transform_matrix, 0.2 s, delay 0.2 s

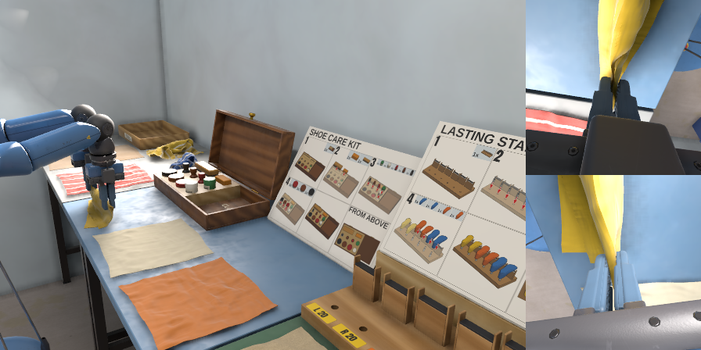R 434 -99 62, -1 0 -100, 100 -1 -1, 10. L 433 93 61, -1 0 -100, -100 1 1, 8. Base. Camera 134 -1362 548, 52 79 -31, 83 -55 0
right matrix: 0.011 1.000 -0.009 0.434 1.000 -0.011 -0.003 -0.099 -0.003 -0.009 -1.000 0.062; gripper: 0.010
left matrix: -0.015 -1.000 -0.013 0.433 -1.000 0.015 -0.005 0.093 0.005 0.013 -1.000 0.061; gripper: 0.008
base: 0.000 0.000 0.000

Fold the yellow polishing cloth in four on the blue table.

right matrix: 0.011 1.000 -0.006 0.462 1.000 -0.011 -0.002 -0.099 -0.002 -0.006 -1.000 0.045; gripper: 0.006
left matrix: -0.015 -1.000 -0.010 0.462 -1.000 0.015 -0.005 0.092 0.006 0.010 -1.000 0.044; gripper: 0.007
